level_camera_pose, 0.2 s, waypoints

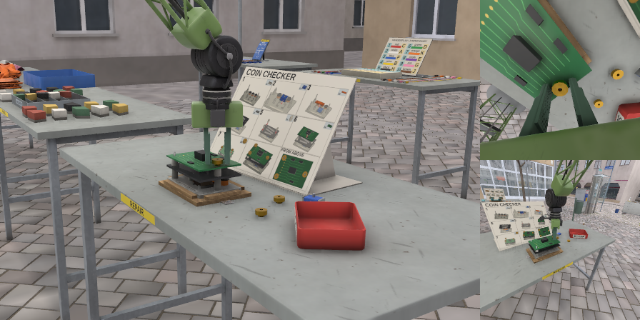R -50 314 1241, 0 100 0, 100 0 7, 32. Base. Camera 1245, 0 24 97, 100 0 0
R487579560500600500600500507032 B500500500

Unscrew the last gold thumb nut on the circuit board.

R488579560500600500583500444032
